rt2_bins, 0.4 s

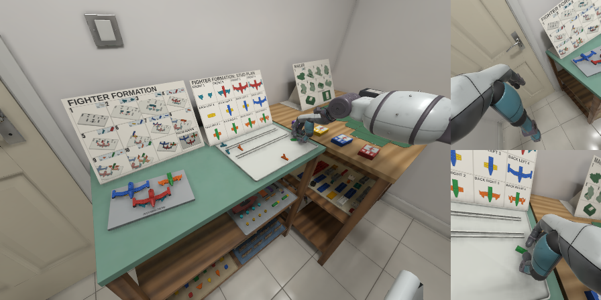R 643 -730 7, 10 22 -97, 91 -42 -1, 5, tips 24 40 133, 26 77 136, 9 54 93. L 541 345 244, 0 0 -100, -100 0 0, 119, tips 22 14 152, 30 -130 154, 6 -130 154. Base. Head -34 36. Camera 250 -49 449, 68 -45 -58, -55 -83 0

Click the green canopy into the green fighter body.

0 130 135 125 126 128 113 243 128 128 128 128 128 128 128 128 128 128 128 128 128 128 128 0 128 128 128 128 128 128 128 128 128 128 128 128 128 128
